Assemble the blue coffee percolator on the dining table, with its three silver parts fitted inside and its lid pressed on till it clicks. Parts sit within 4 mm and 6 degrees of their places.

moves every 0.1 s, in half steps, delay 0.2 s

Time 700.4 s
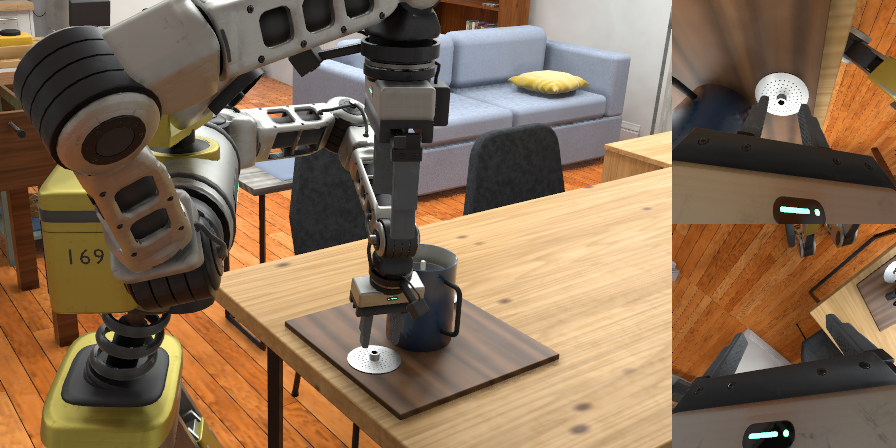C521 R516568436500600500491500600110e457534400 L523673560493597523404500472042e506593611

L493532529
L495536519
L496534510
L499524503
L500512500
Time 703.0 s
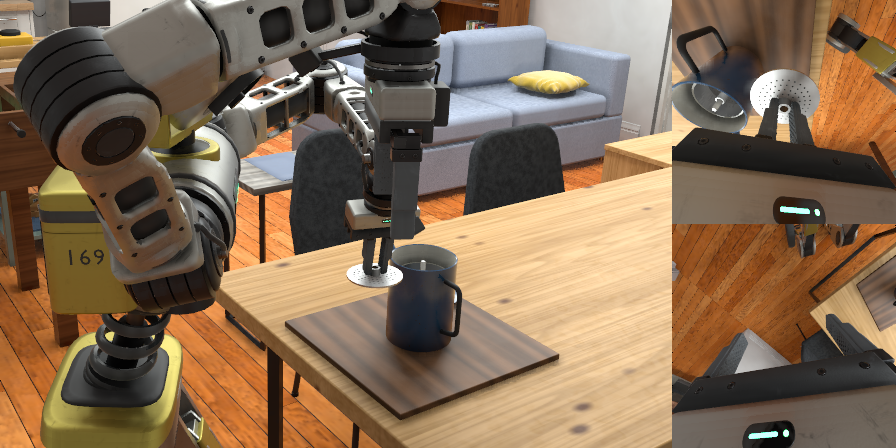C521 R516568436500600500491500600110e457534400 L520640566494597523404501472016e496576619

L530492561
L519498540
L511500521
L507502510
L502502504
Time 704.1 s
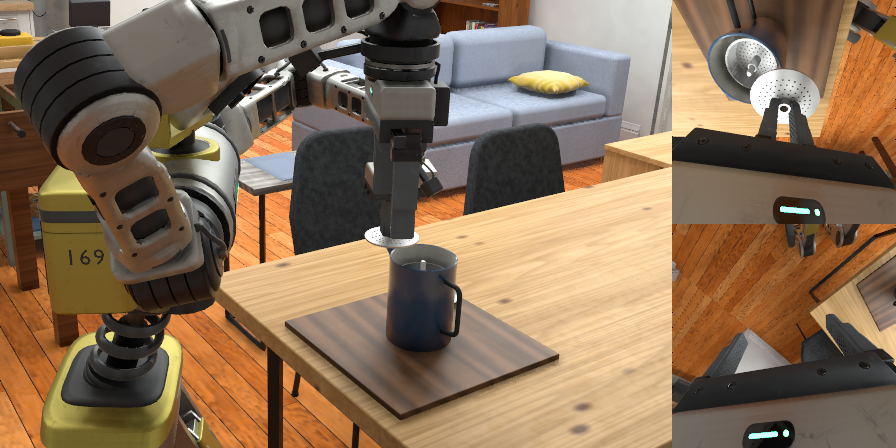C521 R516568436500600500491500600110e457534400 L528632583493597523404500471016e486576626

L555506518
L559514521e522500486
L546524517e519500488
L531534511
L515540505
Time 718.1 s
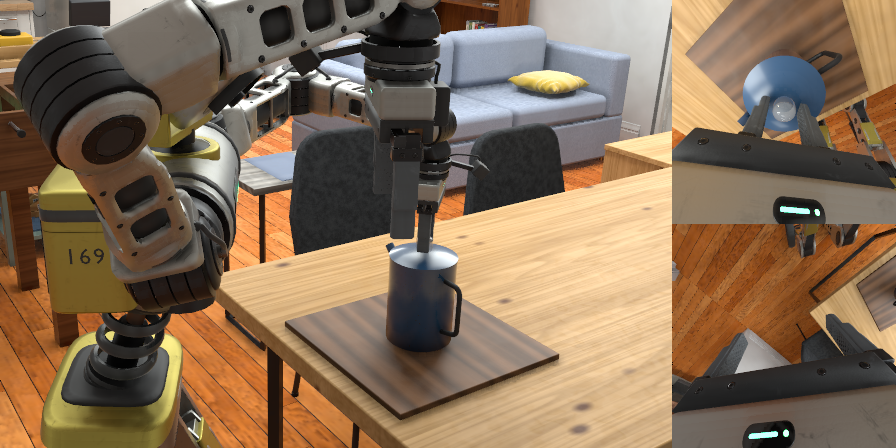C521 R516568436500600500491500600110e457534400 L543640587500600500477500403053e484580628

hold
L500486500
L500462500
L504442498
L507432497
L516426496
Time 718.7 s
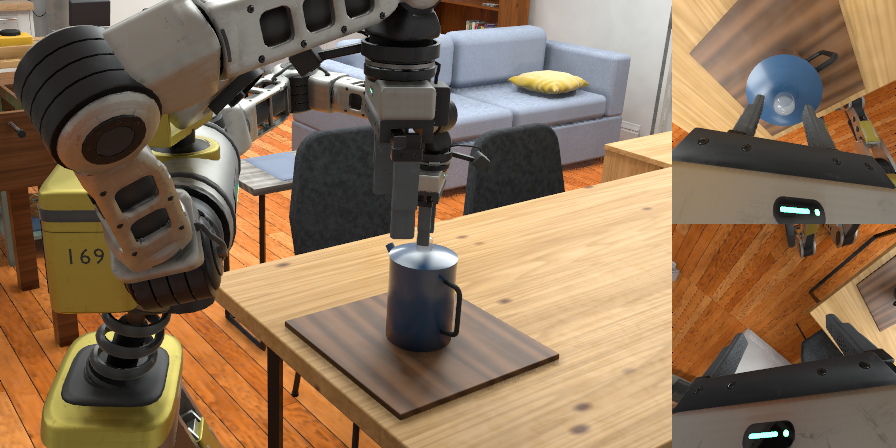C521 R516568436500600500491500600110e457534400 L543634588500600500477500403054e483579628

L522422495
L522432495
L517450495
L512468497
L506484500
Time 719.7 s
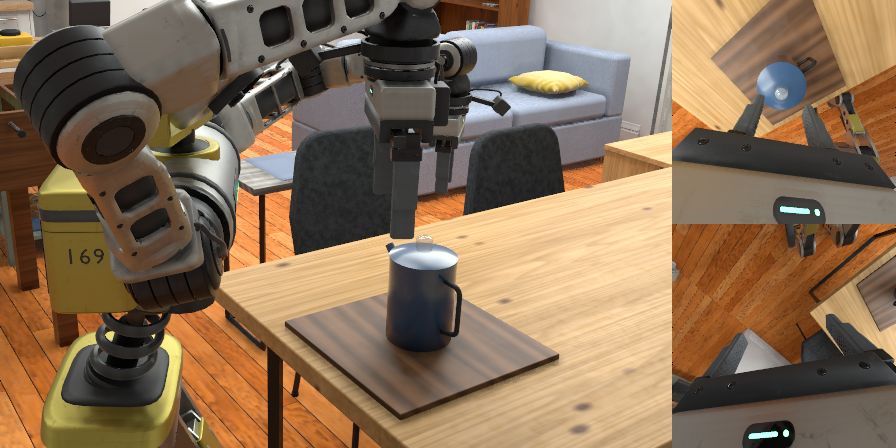C521 R516568436500600500491500600110e457534400 L549612586500600500477500403054e489571623

hold
hold
hold
hold
hold
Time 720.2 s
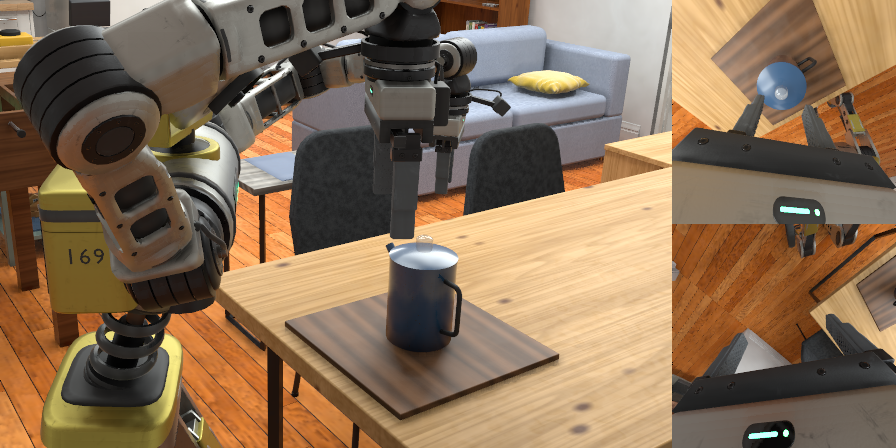C521 R516568436500600500491500600110e457534400 L549612586500600500477500403054e489571623

done
